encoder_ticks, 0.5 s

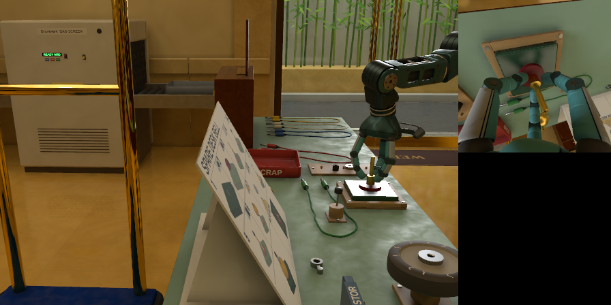R joints 23 46 41 -11 -108 -28, 562 -204 942, 28 2 -96, 96 7 28, 28, tips 0 -22 153, 19 11 152, -19 11 153. Torso joints 813. Base. Camera 1565 260 1323, -69 -66 -29, -69 73 0
2307,2566,2515,1923,820,1726,28,0,-22,153,19,11,152,-19,11,153,813,0,0,2048

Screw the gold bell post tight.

2303,2558,2533,1774,1053,1030,28,0,-22,153,19,11,153,-19,11,153,813,0,0,2048
